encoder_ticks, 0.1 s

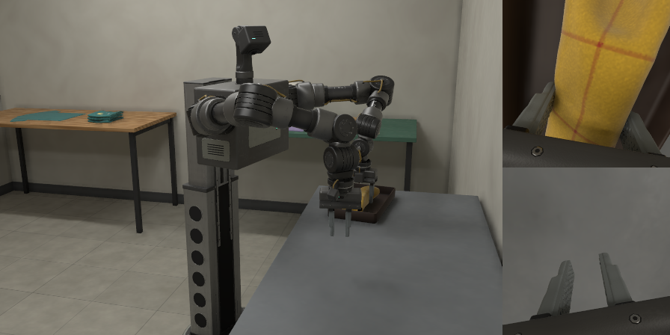R joints 108 35 -121 94 -69 14 34, 560 -306 931, 0 0 -100, -91 -41 0, 30. L joints 97 39 -122 128 -64 -13 91, 395 272 832, 1 0 -100, 99 13 1, 63. Torso joints 714. Base. Camera 1121 -1597 1487, -53 81 -26, 84 54 -2
3281,2442,675,3114,1264,2202,2430,30,3150,2497,659,3503,1314,1904,3088,63,714,0,0,2048

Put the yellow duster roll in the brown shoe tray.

3281,2442,675,3114,1264,2202,2430,30,3150,2497,659,3503,1314,1904,3088,85,714,0,0,2048
